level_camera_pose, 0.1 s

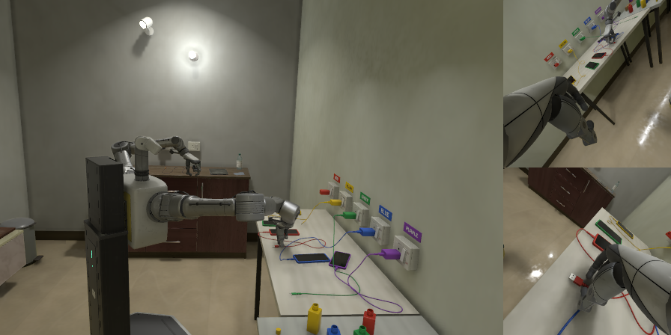R 164 680 1537, 0 100 -3, -9 3 100, 9, tips 17 32 122, 18 69 123, 7 47 80, -11 43 71. L -350 487 2116, 8 100 -3, -94 9 34, 12, tips 16 -31 122, 18 -71 123, 7 -47 80, -11 -44 71. Base. Camera 690, 1 19 98, 100 -4 0
R541670634500600497491503600009t500500500i500500500m500500500r500500500 L413622779508600497406509534012t500500500i500500500m500500500r500500500 B500500500

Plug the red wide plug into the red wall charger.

R541672634500600497491503600009 Lt500499499
